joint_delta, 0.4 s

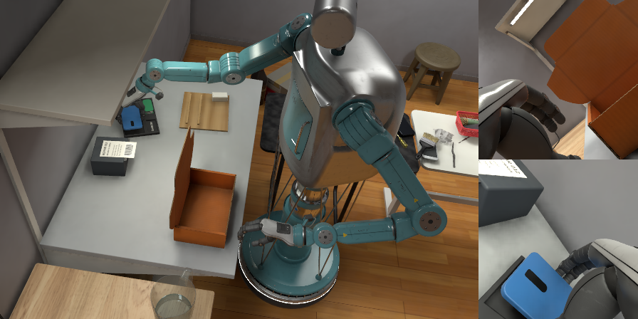R joints 49 15 -7 50 23 -58 -9, 654 -316 835, -3 4 -100, 100 6 -3, 64, tips 15 7 124, 21 86 125, 4 87 125. L joints -46 36 14 126 -13 4 47, 346 319 902, 65 -17 -74, -72 19 -67, 45, tips 15 -17 124, 21 -77 125, 4 -76 125. Torso joints 339. Base. Camera 643 1044 2054, -21 -66 -73, -97 21 10

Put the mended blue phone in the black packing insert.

R495499500491501514496485t501524497i500486499m500490498 L500500500500500500500501t500500500i500500500m500500499 B500500500
